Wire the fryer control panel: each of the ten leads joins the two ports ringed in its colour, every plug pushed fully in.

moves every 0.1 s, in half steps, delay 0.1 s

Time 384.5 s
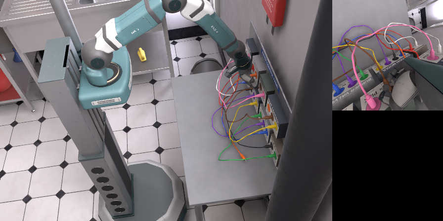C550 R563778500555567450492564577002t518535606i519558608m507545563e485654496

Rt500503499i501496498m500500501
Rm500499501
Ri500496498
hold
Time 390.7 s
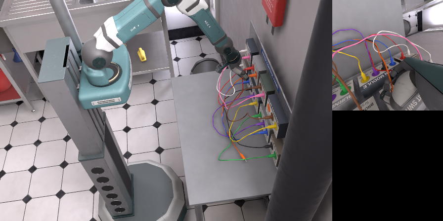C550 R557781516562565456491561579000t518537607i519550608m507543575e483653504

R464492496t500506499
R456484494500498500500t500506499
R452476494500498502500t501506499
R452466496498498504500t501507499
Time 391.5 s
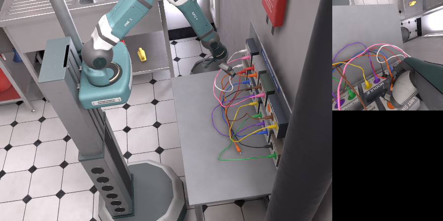C550 R538769515560568457487561578000t517541608i519552609m507544574e471637503

R452454498498498510500m500500497
R454456498498498510500m500500497
R458460498498498510500m500500497
R476476498498500506500m500500497
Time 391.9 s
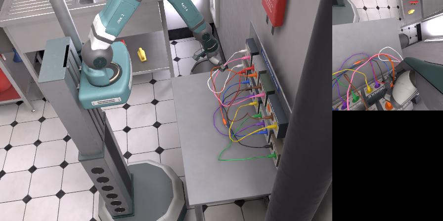C550 R529761514556570457482562577000t517541607i519551608m507544570e464630502

Rm500500497
R500500500m500500497
Rm500500497
Rm500500497
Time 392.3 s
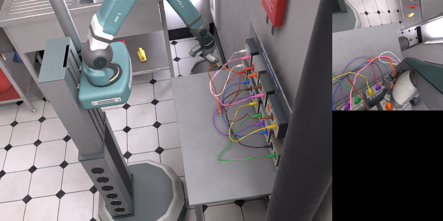C550 R526758514554572456480562576000t517541607i519551608m507544566e460627501

Rm500501498
Rm500501498
hold
hold
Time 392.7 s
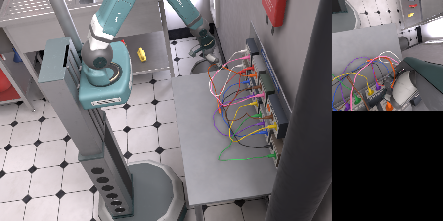C550 R526758514554572456480562576000t517541607i519551608m507545563e461627501

hold
hold
hold
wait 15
R478482500498498506500
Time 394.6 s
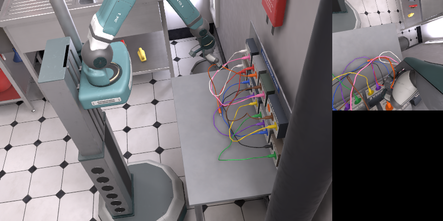C550 R526758514554572456480562576000t517541607i519551608m507545563e461627501

R456466498496498510500
R446458498496496512500
R444460498496496512500
R442464498496496512500
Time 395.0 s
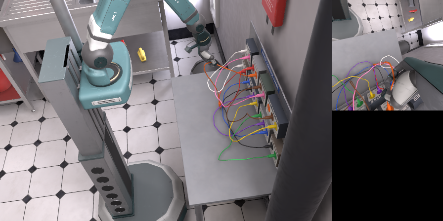C550 R519752514551574456475562574000t517541607i519551608m507545563e454623500

R442464498496496512500
R442466498494494512500
R442470498494494514500
R446472498494496512500
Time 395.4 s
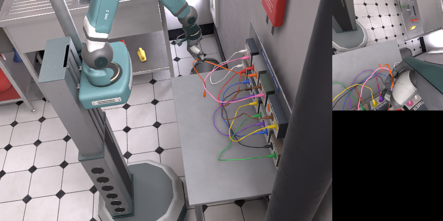C550 R506745513546576455467562571000t517541607i519551608m507545563e444617497

R454476500496496510500
R470484500
hold
R498498502500500502500
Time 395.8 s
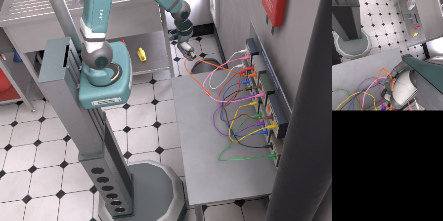C550 R497740513542578454461561569000t517541607i519551608m507545563e436614495

hold
hold
hold
hold
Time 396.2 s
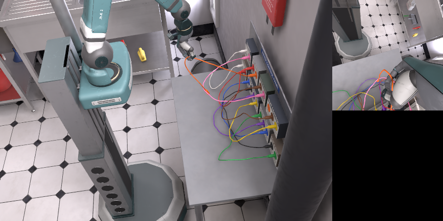C550 R497740513541578454460561568000t517541607i519551608m507545563e437614496

hold
hold
hold
hold
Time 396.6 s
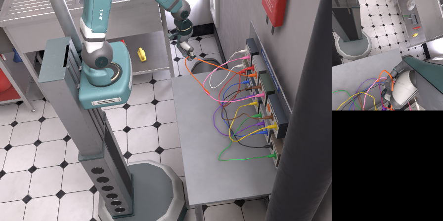C550 R497740513541578454460561568000t517541607i519551608m507545563e437614496

hold
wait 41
R496480496500496502500
R492460490498494502500
R490452482498496502500
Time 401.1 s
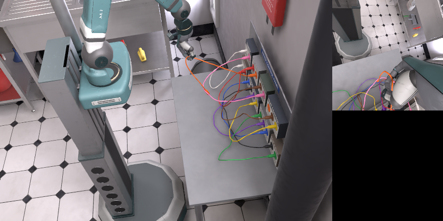C550 R497739513542578454459561568000t517541607i519551608m507545563e436614495

R488452476498498504500
R488460468
R488468460498500502500
R488476454498502502500i502492495
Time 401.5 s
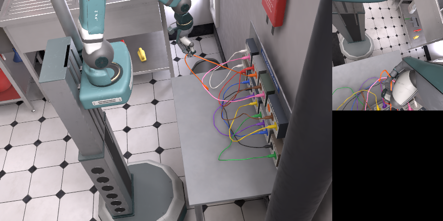C550 R497730508541578454457562566000t517542607i519553610m507545563e429612491

R488482450498504502500
R488488450500506500500
R488490450500506500500
R486490452498506502500
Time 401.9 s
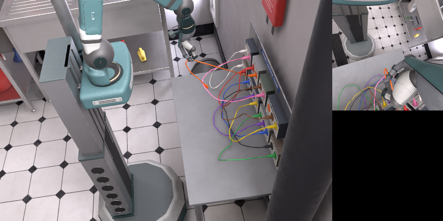C550 R499728496539578451461562568000t517543607i521553610m507545563e427611488

R486490456500504502500
R484490474
R484492490
hold
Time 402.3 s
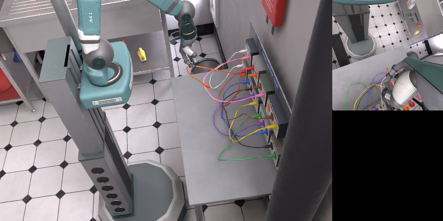C550 R498728489537578449463562569000t517542607i521551609m507545563e425611486

hold
R504502502500500502500
Rt501504498i498497497m500500501
Rt501502499i499499498m500499504
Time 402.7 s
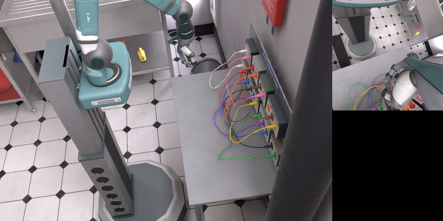C550 R497727489537578450462562569000t517542607i521551609m507545563e425611486

Rm499499505
Rt501502499m499499505
Rm500500502
hold
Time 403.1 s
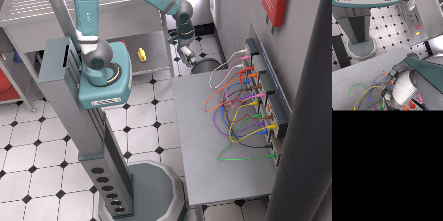C550 R497727489537578450462562569000t517542607i520553608m506544568e425611486

Rt501501498
R500500500i500498498
hold
hold
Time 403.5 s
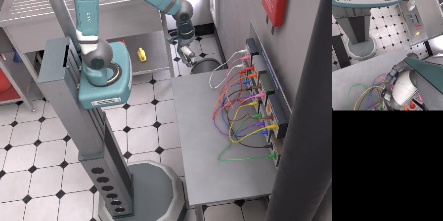C550 R497727489537578450462562569000t517542606i520552608m507544568e425611486

hold
hold
hold
hold
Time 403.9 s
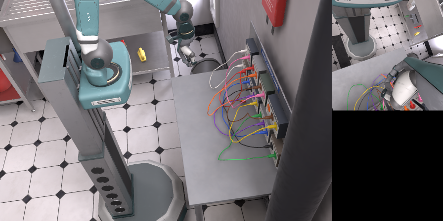C550 R497727489537578450462562569000t517541605i520553608m507544568e425611486

Ri500499499
Rt500501499
hold
hold
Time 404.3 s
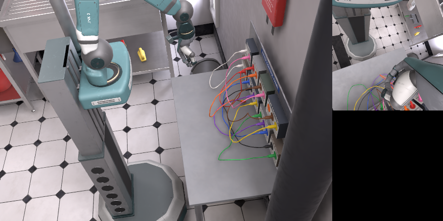C550 R497727489537578450462562569000t517541605i520553608m507544568e425611486

hold
R526520514502500492500
R556542532504500486500t500499500i500501500m500500501
R576556544504502482500t500491502i500509501m500500503
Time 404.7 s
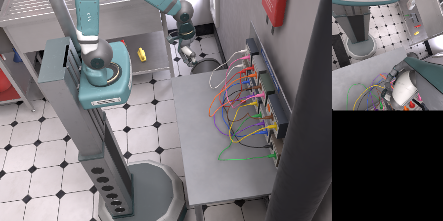C550 R501730491540577450465563569000t517541605i520553607m507544568e432612488

R586562550506502480500t500485501i499515501m500500505
R586564552508502478500t500485502i498514500m500500505
R584566554508502478500t500491501
R582568552508502480500t500497500i499503500
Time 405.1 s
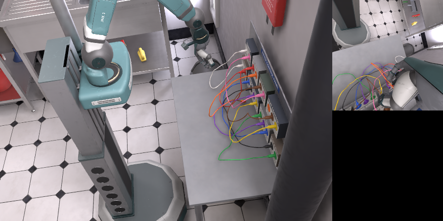C550 R517742500548574452474564572012t517528607i519566608m507544573e446617492

R582570552508502480500t500500499i499500500
R578570552508502480500
R574570550508502482500
R568574546506500486500i500499500
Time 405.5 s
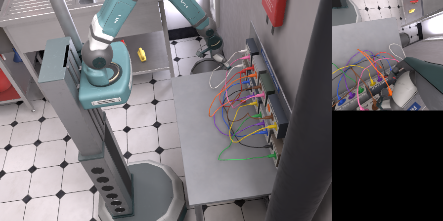C550 R536756510557569455484563576016t517525606i517569608m507544574e464629499

R564576540504498488500t500501500
R554568530504498490500
R542556518
R530540504502502496500
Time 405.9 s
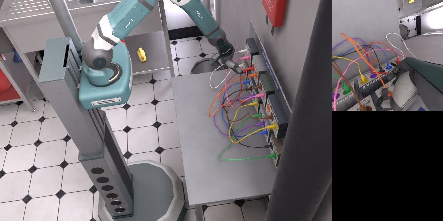C550 R551773518562566458489561579015t517526606i517568608m507544574e479647505

R522530492
R518524488500502498500
R516520490500502500500
R510510494
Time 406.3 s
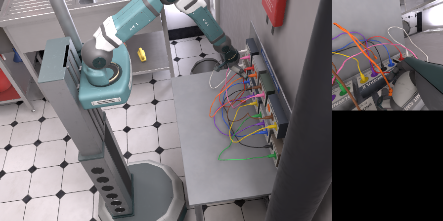C550 R556780516562565457492561579015t517526606i517568608m507544574e483653504

hold
R500500500i500499500
hold
hold
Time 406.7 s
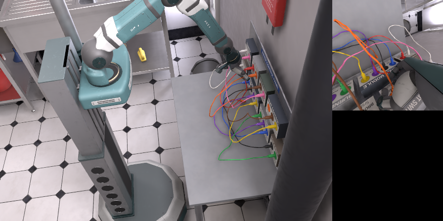C550 R557781516562565456492561579014t517526606i517568608m507544574e483653504

Rt501504500i501495500
R498500498500502500500
R484498496t500504500i500495500
R466494496500498498500i500495500
R460486496496490494500t500502500i501495500
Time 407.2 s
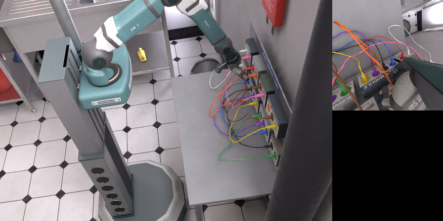C550 R554781516562565456492561579007t518531606i518562608m507544574e482651504

R462480496494482490500t500502500i501495500
R472474498492476484500t500503500i500495500
R480472498488472482500t500504500i500495500
R484470498486472482500t500504500i500495500
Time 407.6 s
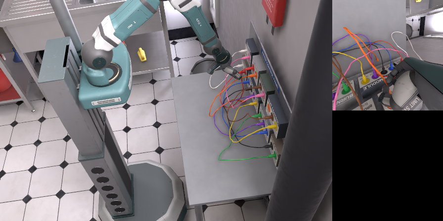C550 R548776516572558462488564575002t517533606i519556608m507544574e478646504

R484466500486472482500t500503500i501495499
R486454500486472480500t500503500i501495499
R488442500486474482500t500503500i501495499
R492434502488478484500t500504500i500501500
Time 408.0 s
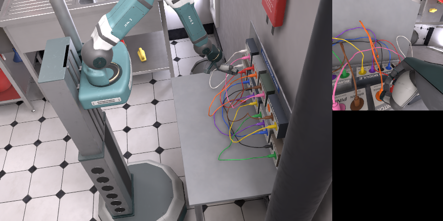C550 R545766516587542475482575563000t518537607i520550608m507544574e472638503

R494432502488482486500t500505500
R496430502490484488500t500501499i500500499
R496428502490484490500t500501498i500497498m500500498
R496428502490486490500m500500497
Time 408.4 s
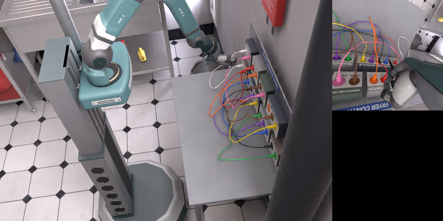C550 R543752517593532484481581555000t517540607i519552608m507544574e465630501

R496428500494490492500m500500497
R496428500496494494500t501502499m500500497
R496428502496496498500m500500497
R496426502498498498500
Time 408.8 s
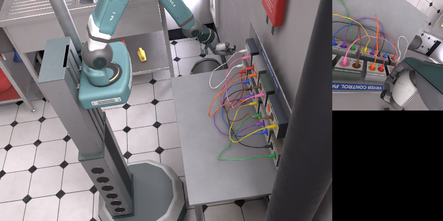C550 R542736518596526490482585549000t517539606i519550607m507544571e453622498

R496428502500498498500
R496436500
R496446500
R498468500
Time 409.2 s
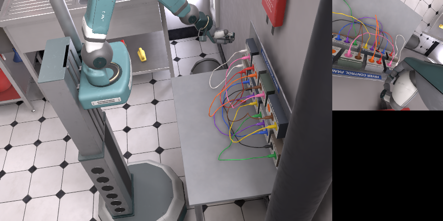C550 R541721519596525492482586548000t518539606i519550607m507544569e441615494

hold
hold
hold
R506534500506508508500
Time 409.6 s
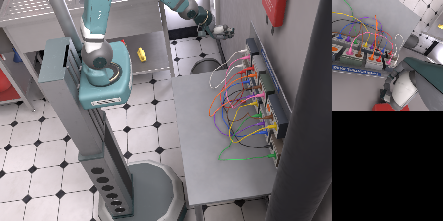C550 R541717519596525492482586548000t518539606i519550607m507544569e438614493

R514570502512518516500t500498500i500503500m500500501
R520594504516526520500t500492502i499511501m499499503
R520602506518528522500t500488500i498516500m499500505
R518606506518530522500i498513500m500499503
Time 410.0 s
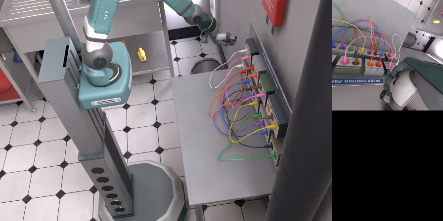C550 R543730519592535483480580557000t518536607i519554608m507543570e448619496

R518606506516530522500m500500502
R518606506516532522500m500500501
R518604506514532522500
R518596504512528520500
